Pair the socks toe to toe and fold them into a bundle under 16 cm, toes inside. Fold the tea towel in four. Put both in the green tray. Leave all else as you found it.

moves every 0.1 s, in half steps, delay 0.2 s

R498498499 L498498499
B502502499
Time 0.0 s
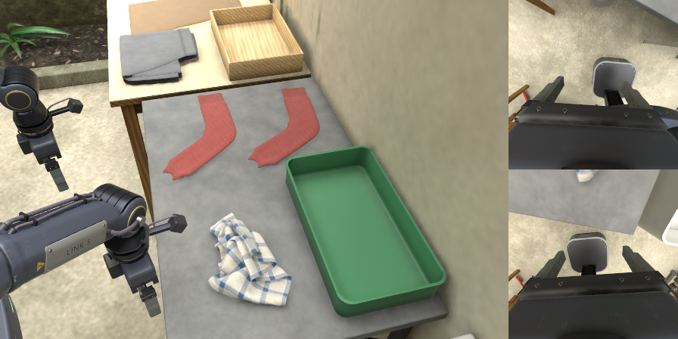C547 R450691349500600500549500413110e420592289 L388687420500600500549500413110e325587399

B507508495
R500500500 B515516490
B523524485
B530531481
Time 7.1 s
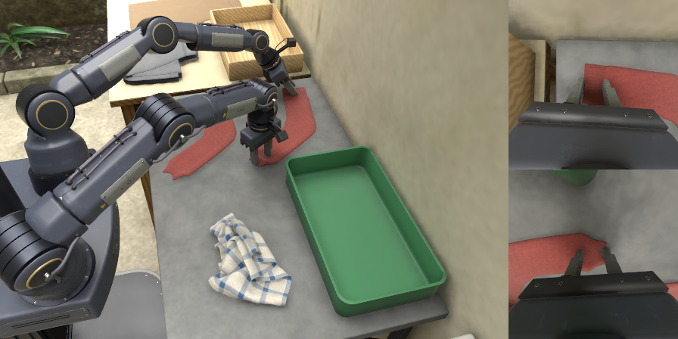C547 R508724468503600503426504433024e458641409 L536723547557582505513497401022e437650508

R504502502501500498493 L498500490496502500494
R504502505504500497494 L499498488496504500494
R506502505508500493494 L501500489492506498500
R505502503510500489493 L499500488489508499500
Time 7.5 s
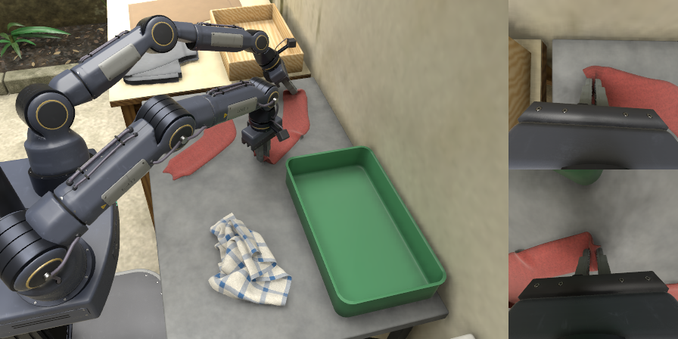C547 R509724469504600504426506433014e458642410 L536723546558582502511495401005e437650509

R501502498506500492495
R499502497 L498498495496502500500
hold
hold
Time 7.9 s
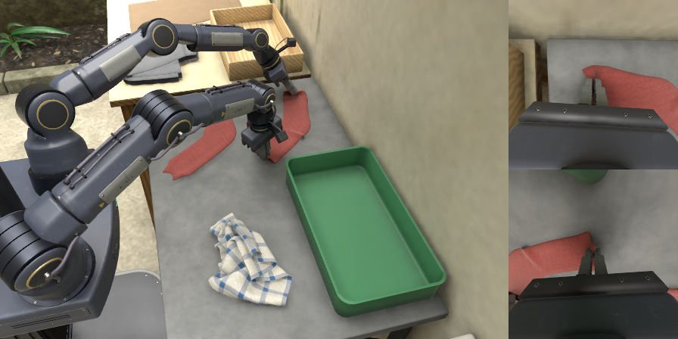C547 R510724470510599509427513433005e457638408 L536723545558581496508489401005e437653510

hold
hold
R493486496499498502500 L493480496503500499500
R489466494 L488460496503498499500
R485440494497498501500 L484432496503496499500
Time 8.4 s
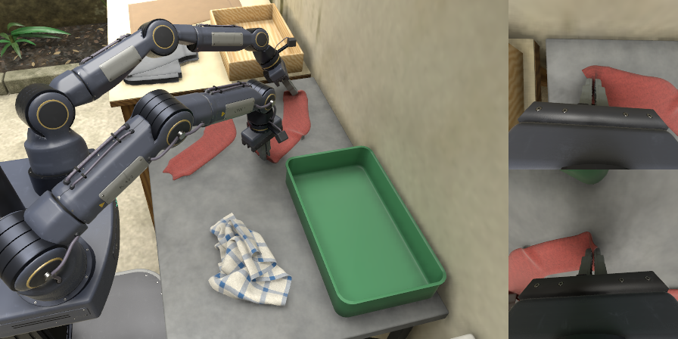C547 R510724470509599509427513433004e457637408 L536722544558581496508489401005e436652510

R480426494497496501500 L480418494502494501500
R478420495 L476412494504496502500
R477418493498498504500 L471412492504496502500
R469420486496498503500 L459416483502496501500
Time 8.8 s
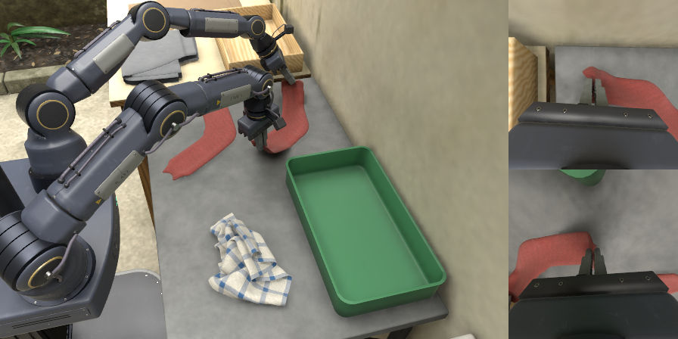C547 R506708469508599508428511431004e454629406 L532705544558581500511492401005e431637509

R459428479496496503500 L445428476502496501500
R442444468 L428452469502496501500
R432464462498498504500e474436459 L417474464503496499500
R426482455498498504500 L412488461502496501500
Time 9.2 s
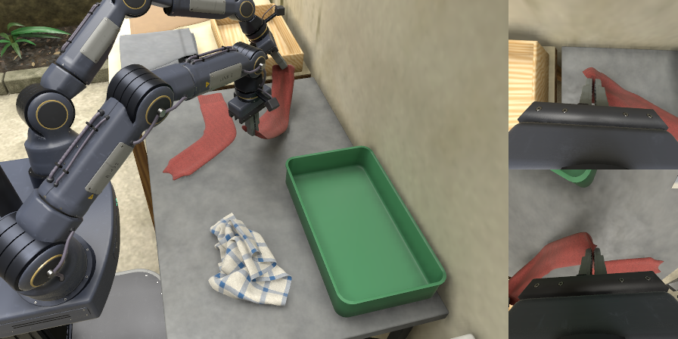C547 R498696466506600506430509430004e449617401 L522693540558582503514493401005e420619506

R426496455 L415496460502496501500
R425506459497496501500 L414504462504496502500
R422516468496496503500 L412510466504496502500
R424530481 L413522477502496501500
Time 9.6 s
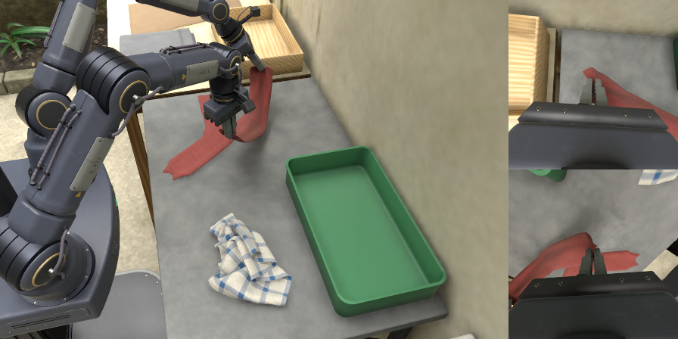C547 R483694457505600505431507428004e442605393 L504692532558581506517495402005e406606502

R430544495498498504500 L417536491502496501500
R435552507 L424550503502496501500
R435558512496496503500 L428560508502496501500
R437558512 L433564512502496501500
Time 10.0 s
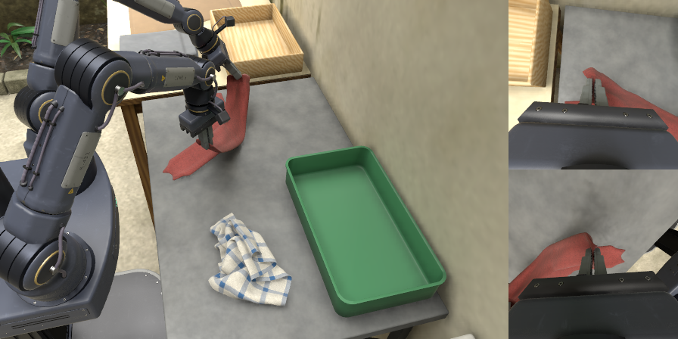C547 R468703456503600503432505427004e437602394 L487699530557582510521497402005e396602502

R440560512498498504500 L435566513502496501500
R448556509498498504500 L443560511502496501500
R458550507498496504500 L453554507504496502500
R468540506 L466542505504496502500
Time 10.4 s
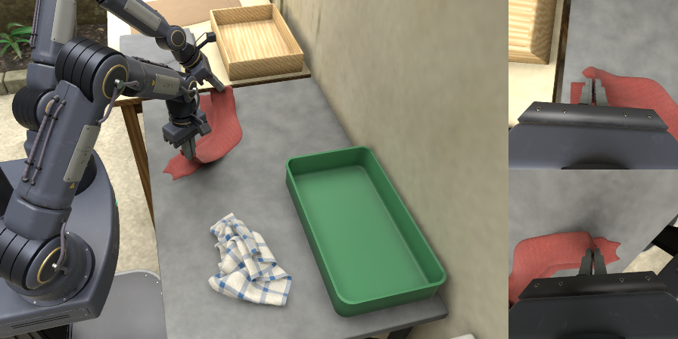C547 R455717459501600501434501425004e434606402 L472714533556582513524499403005e392606508

R478530502499498502526 L476532503502496501525
R487514500 L486516502
R493500496500500500536 L495502502500498500535
R497492494 L496492503
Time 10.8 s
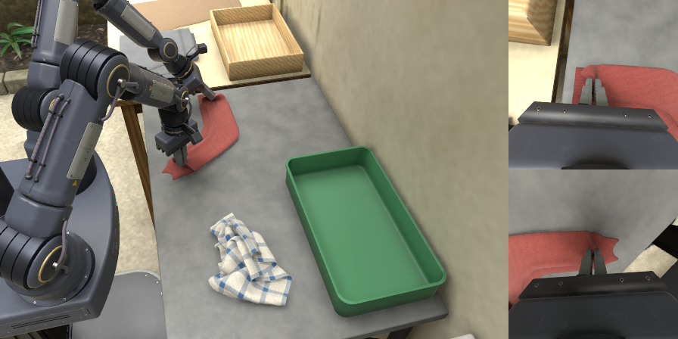C547 R451722460500600500435500424004e433609406 L468720534555582515526500403005e391609512

R495486493 L495484504502502501532
R492468489500498500500 L496468507503510506500
R490448484500496500500 L496450507504520513506
R492426469500494500500 L494428495505524516500
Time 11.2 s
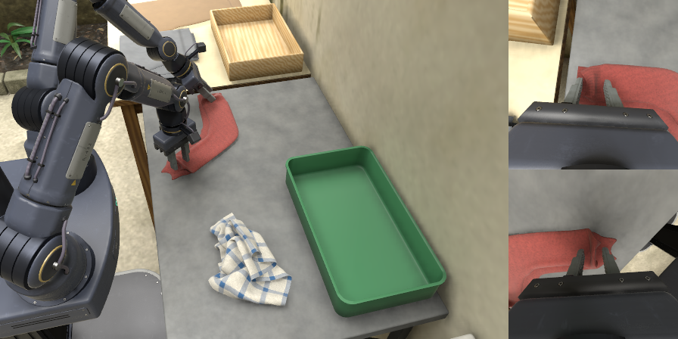C547 R450719459500600500435500424040e432607404 L468717536554583514524501403043e390607510

R494418452 L488420476505526516503
R506428427500496500500e499450419 L486438441505526516500
R521444403500496500500 L484466409505526516503
R532462390500496500500 L485492391504524518500
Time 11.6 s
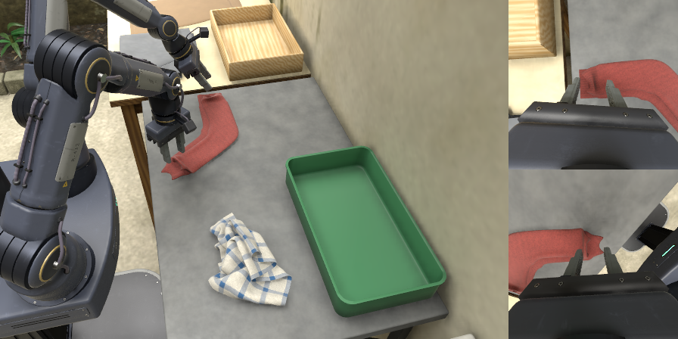C547 R449704450500600501437501422040e430597390 L466703531546588508505506400049e386598500

R535472390500496500500 L484500388504524518500
R535476390497496501500 L484504388505526516500
R537474386497494501500 L484504388505526516505
R537474386 L485504386505526516500
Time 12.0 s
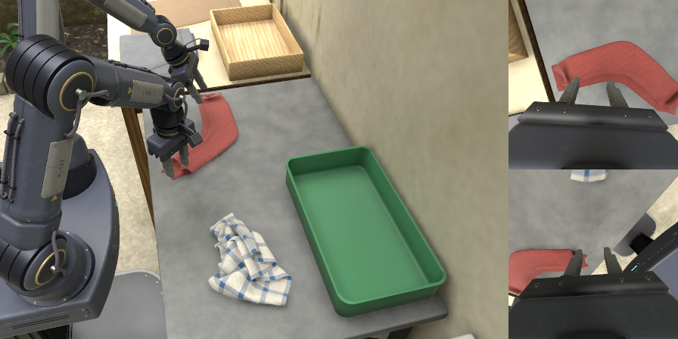C547 R457697427500600501440501420040e430589371 L462703508536593504486510401052e387593492

R537476386500496500500 L484502388504526518503
R537476386500496500500 L483504385504526518500e519498490
R535476390500496500500 L481506389505526516503
R536474388498496499500 L477518393505526516500
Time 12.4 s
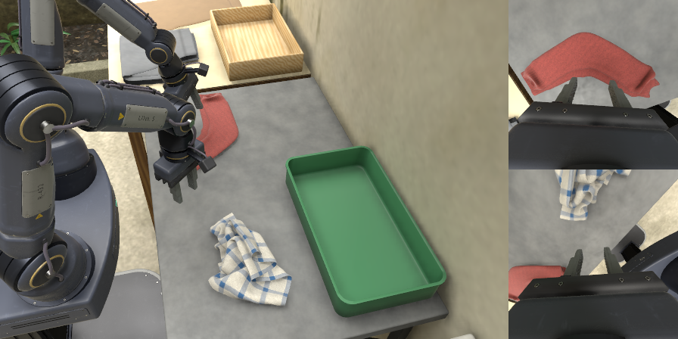C547 R465692403500600501443501418040e427586352 L459704484525597502466510406060e390591488

R536476388498496499500 L472528398504526518503
R531478401498496499500 L466540417502524517500
R527480413498496499500 L463546436502524517503
R521484434498494499500 L468540457505524516500
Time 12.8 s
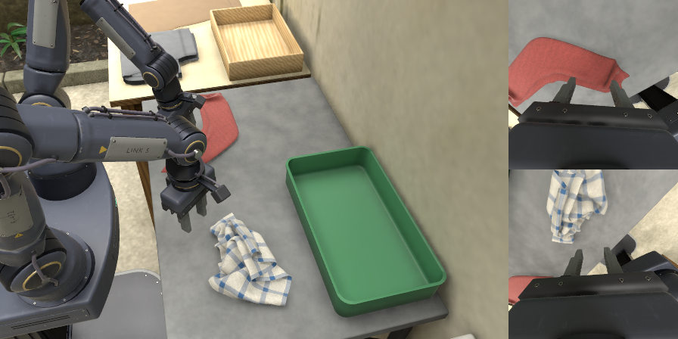C547 R472687380500600501445501416040e421586338 L454709464513599502448508415066e400592485

R515488449 L475532469505524516500
R507494474500498500500 L485518485502516510500
R502496492
hold
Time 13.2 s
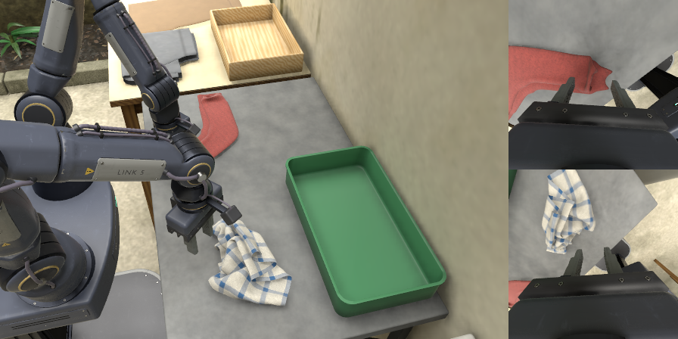C547 R476685369500600501448501415040e418586333 L449716457503600504435505424069e410595484

hold
R498500499
hold
L499500502
hold
L499500502
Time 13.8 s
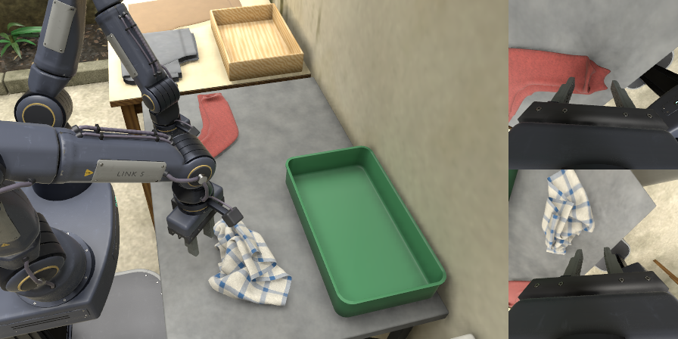C547 R476685369500600500448500415040e418586333 L449717457503600503435504424069e410595484

hold
hold
L498514499
L500530500
L499538502
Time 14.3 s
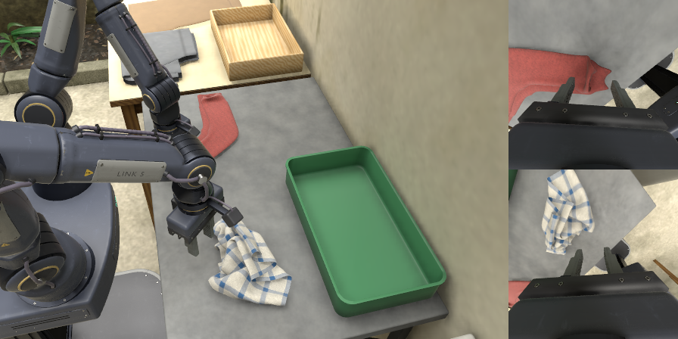C547 R476685369500600500448500415040e418586333 L449718457503600503435504424069e411596484

L499534502500500500486
L497522501
L497506501501500498472
L502504505
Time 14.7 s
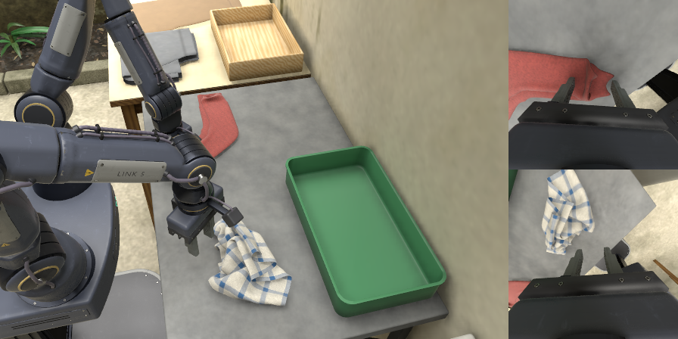C547 R476685369500600500448500415040e418586333 L449724458502600503435504424069e417599483

L506504510501500498465
L510502512503500499500
L508502511503500499480
L508502511504500497500
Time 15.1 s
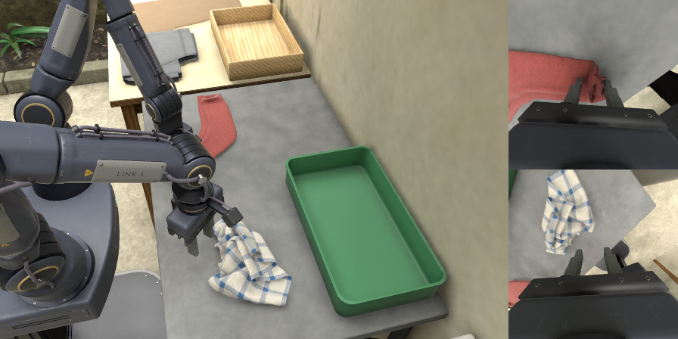C547 R476685369500600500448500415040e418586334 L450724459504600504435506424029e417599483

L507504513504500497492
L509504514505500494493
L509502514508500493500
L509504514512500490500
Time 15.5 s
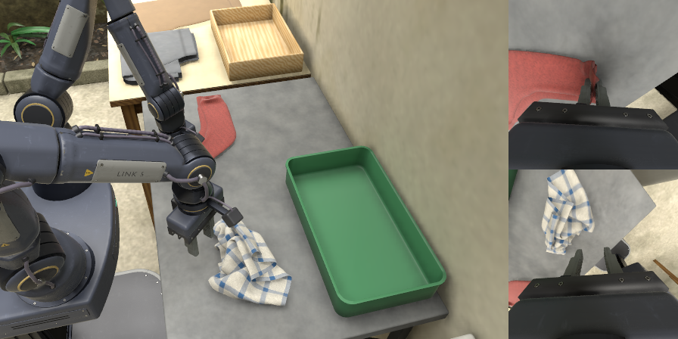C547 R476685369500600500448500415040e418586333 L452724461506600507435509425007e417599482

L509504514513500489500
hold
L501504503504500497500
L499504502
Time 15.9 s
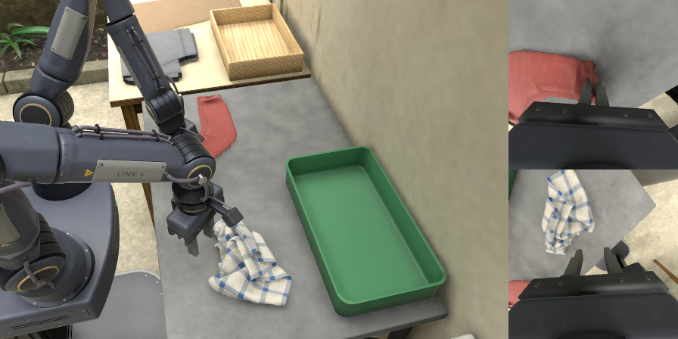C547 R476685369500600500448500415040e418586334 L454724464513598514436519426007e418597477

hold
hold
hold
L506488514493488501500
L514470525485476503500
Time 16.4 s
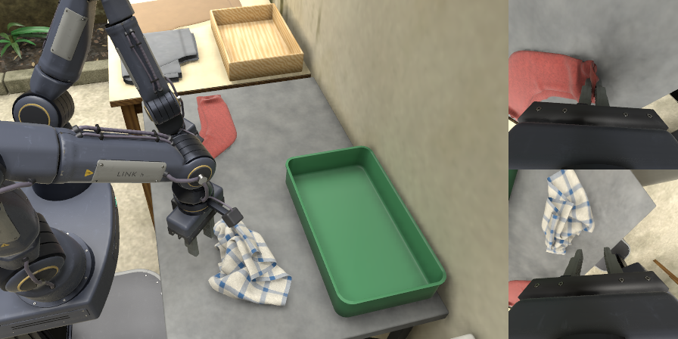C547 R476685369500600500448500415040e418586334 L455724464513598515436520426007e419597477

L524450537482470504500
L528434542482470504500
L532424546482472504500
L534422551480472503500
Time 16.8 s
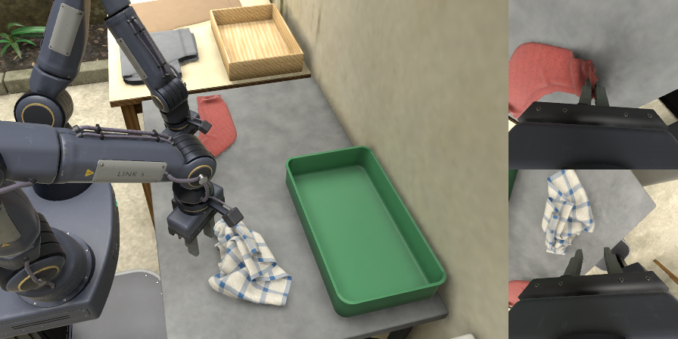C547 R476685369500600500448500415040e418586333 L458717469509599508449511415006e409596486

L534426556480472503500
L535436563482470504500
L532458573482470504500
L528484585482472504500
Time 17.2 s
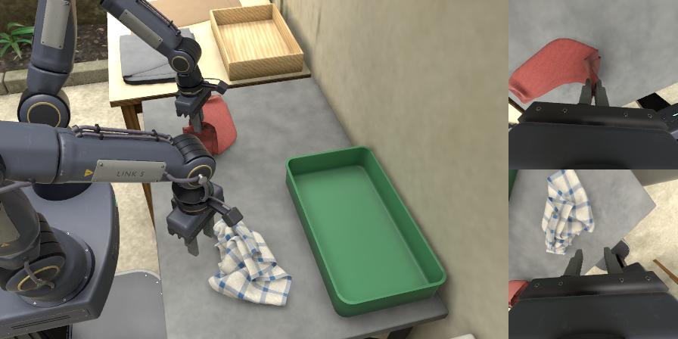C547 R476685369500600500448500415040e418586333 L467700482506600494470496405006e400595491

L518520586482472504500
L510544582483472502500
L499564576483470502500
L495570570483470502500
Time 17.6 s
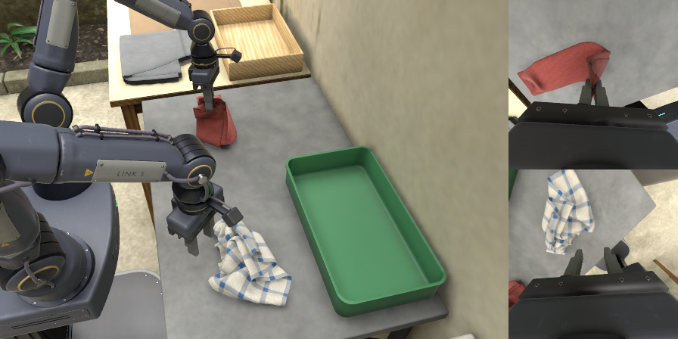C547 R476685369500600500448501415040e418586333 L471702500505598481490482402006e404601498

L495566558482470504500
L495556549482472504500
L496546538482472504500
L497532528487472502529
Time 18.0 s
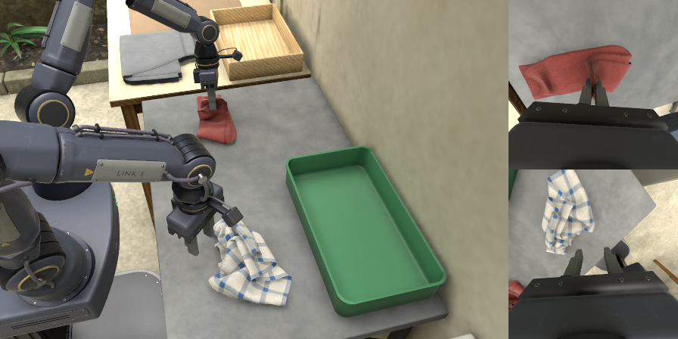C547 R476685369500600500448500415040e418586333 L471714511507596471509471405006e408612508

L498514517504482505500
L496498512523494507500
L493492523534500509500
L485496546536500509500
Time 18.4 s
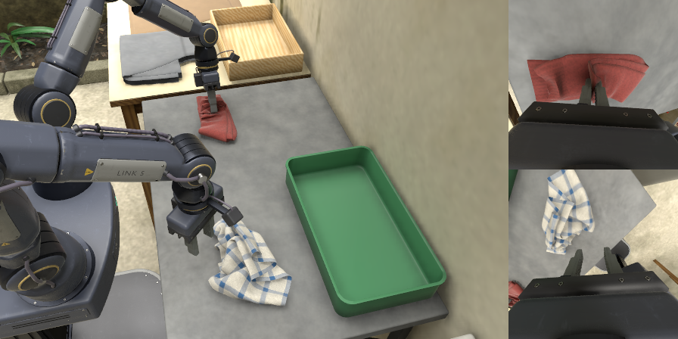C547 R476685370500600500448500415040e418586333 L470720518508596472525471408006e410614509

L482502561536500509500
L483502559531500509511e511494488
L489494551516500504500
L495484545500500500508
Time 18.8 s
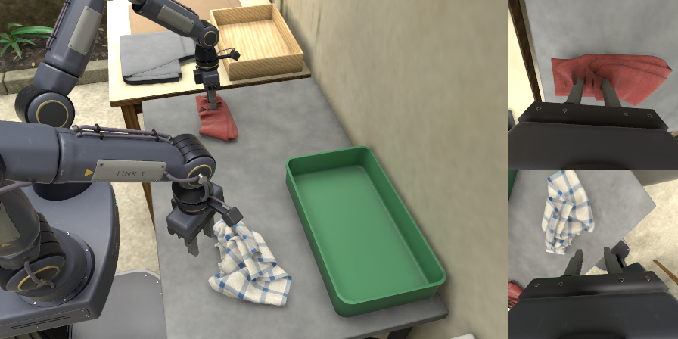C547 R476685369500600500448500415040e418586333 L468720527502600494526494404041e413611504

L499478540490500497500
L499480536488500496500
L500488522
L498494508
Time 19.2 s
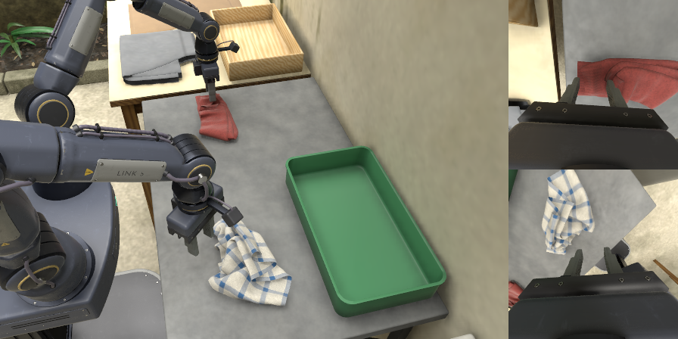C547 R476685369500600500448500415040e418586333 L467717537502600494526493404051e411614508

hold
hold
hold
L495514497
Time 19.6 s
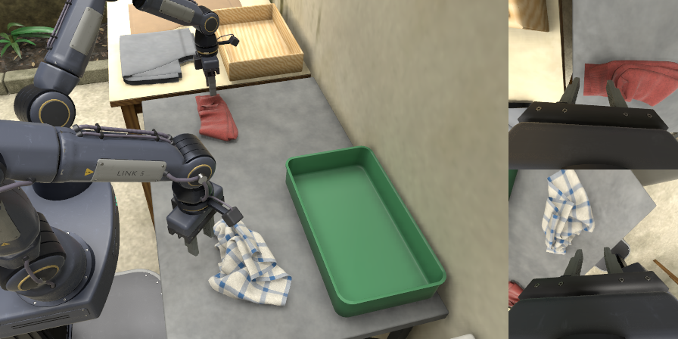C547 R476685369500600500448500415040e418586333 L467716539503600492526491404051e410614509

L491530495
L488540494
L489534494500498500487
L495520497
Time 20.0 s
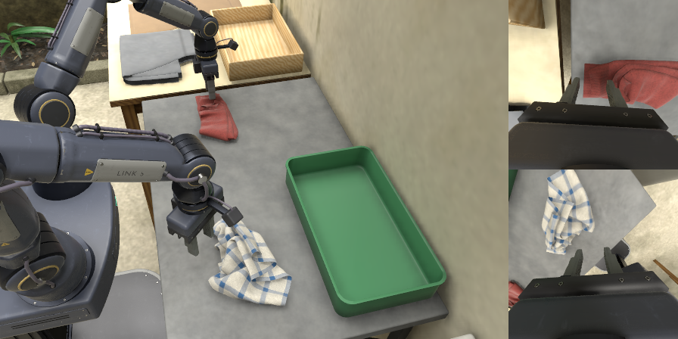C547 R476685369500600500448500415040e418586333 L466722538502600492526491404051e411616510

L499506497500500500475
L501502494498500499500
L502500488496500498465
L501500485493500496500
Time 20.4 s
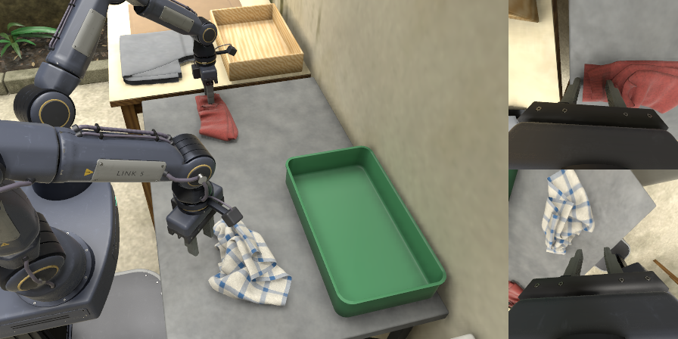C547 R476685369500600500448500415040e418586333 L465724537503600491527491404033e412617510

L501502485490500497482
L501502485486500497500
L502502483482502495500
L502502483477500493500
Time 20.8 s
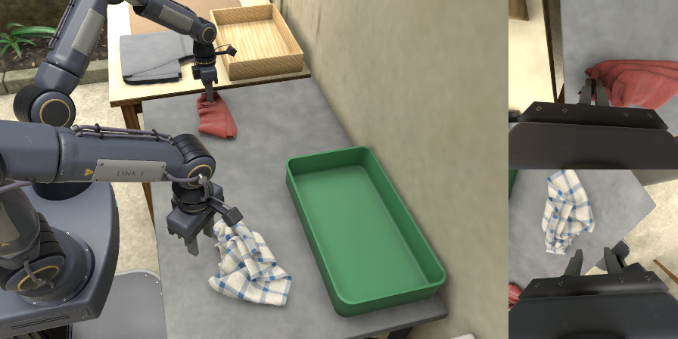C547 R476685369500600500448500415040e418586333 L466724535505599484527484405007e410618512

L503502481472500492500
L502502488480500494500
hold
hold
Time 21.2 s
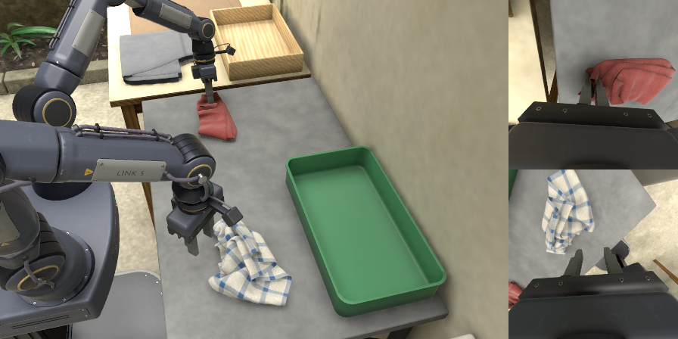C547 R476685370500600500448500415040e418586334 L466724533509595469526468409007e408622516

L504490484506500501500
L506476476515500506500
L506456471520500506500
L507442470521500507500
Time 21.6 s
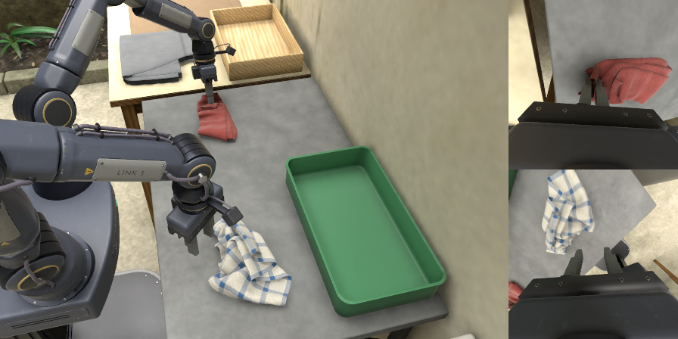C547 R476685370500600500448500415040e418586334 L467722530507596474526473407007e409619513

L507434465521500507500
L508434463521500507500
L510438458521500507500
L511446452521500507500
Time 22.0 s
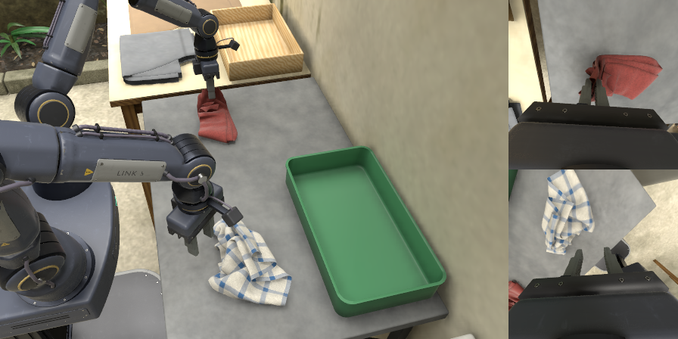C547 R476685369500600500448500415040e418586333 L469710524503599489527489404007e408607503

L514462442521500507500
L517480432520500506500
L519502429521500507500
L517518432521500507500
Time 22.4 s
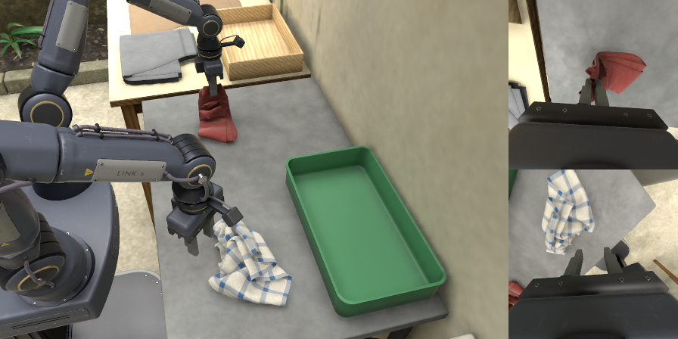C547 R476685369500600500448500415040e418586333 L472702512499600504527505404007e409600493

L515536440521500507500
L512548450521502504500
L510550460521502504500
L508546468522500505500
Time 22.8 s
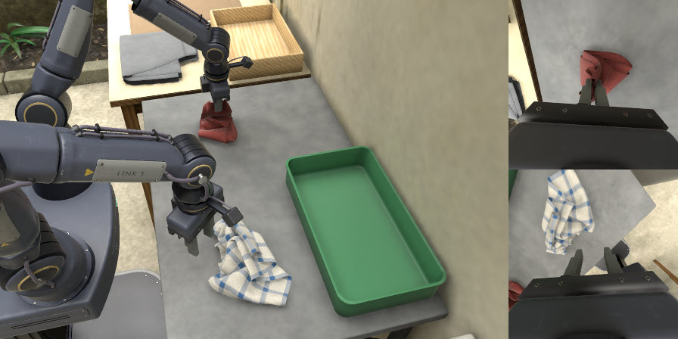C547 R476685369500600500448500415040e418586333 L476710499494597522526522406007e419601485

L506534476521500507500
L503526481520500506524
L502512488512500502500
L499502493506500501534
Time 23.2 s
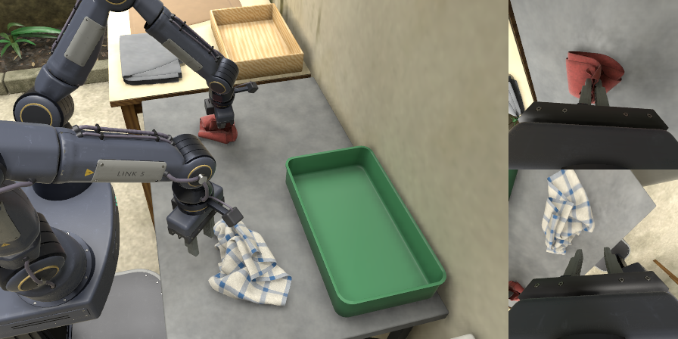C547 R476685369500600500448500415040e418586333 L477717494491593534525535410007e429604476

L497494496
L501486494
L505472482
L507458470e485486499
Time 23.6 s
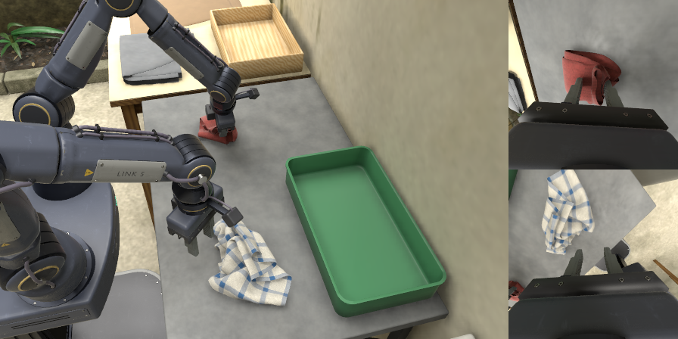C547 R476685369500600500448500415040e418586333 L478716493490592537525538411041e430604474

L507452465e484486496
L509454462497502501500e485486490
L509470444495514502500
L507486425490526502497
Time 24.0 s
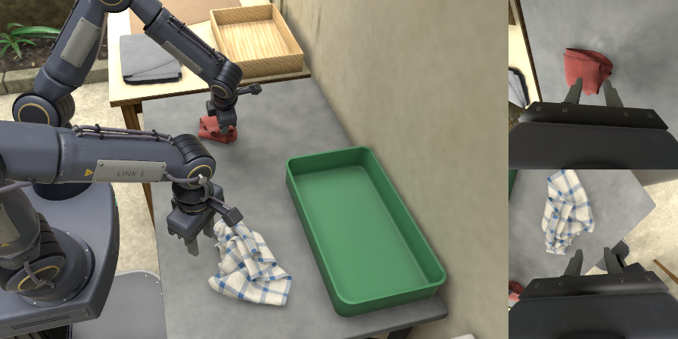C547 R476685369500600500448500415040e418586333 L480707486490593536524537411041e426601473

L506494415487532502500
L506494415487532504500
L507494413487534504500
L507494413487532504500
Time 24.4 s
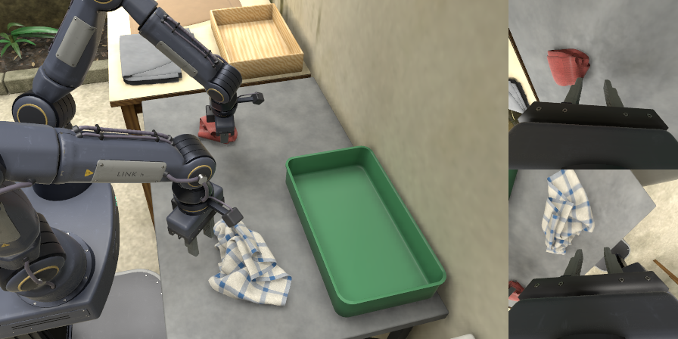C547 R476685369500600500448500415040e418586333 L481705469495595530504531405038e426600470

L508494412487534504500
L507494416487532502500
L507496413487534502500
L507498413487534504497
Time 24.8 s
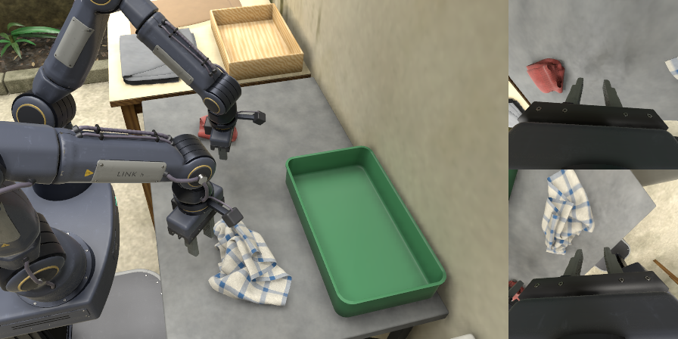C547 R476685369500600500448500415040e418586333 L483704451499597522480522404038e427600467

L507506418487532504500
L509514417487532504500
L510526420487532502500
L512534425487534502500
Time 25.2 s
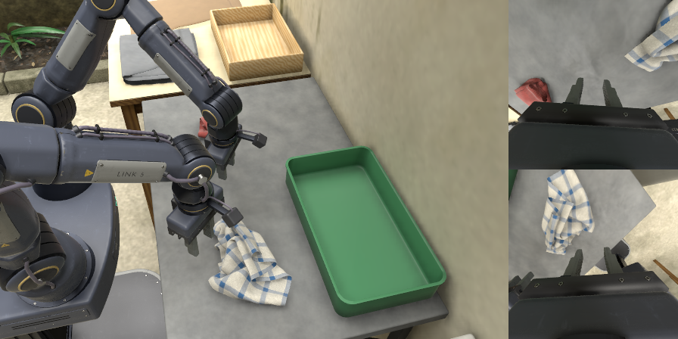C547 R476685369500600500448500415040e418586333 L485705433500599513457512410034e432603463

L511538436487534502500
L511538449487532502500
L509534462485532503500e532538512
L505524473487530504500e526534520
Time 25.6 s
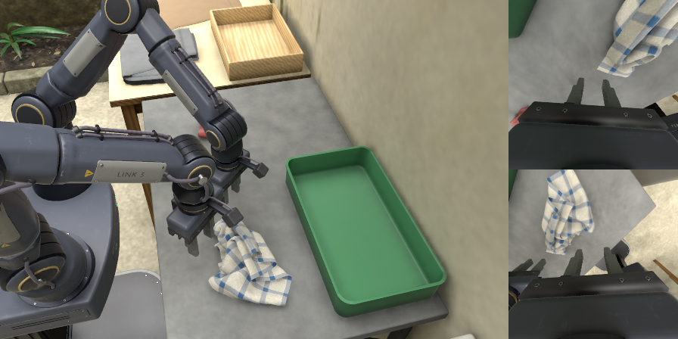C547 R476685369500600500448501415040e418586333 L488713419500600505437503423035e440610460

L500512487490520502500
hold
hold
L500498500
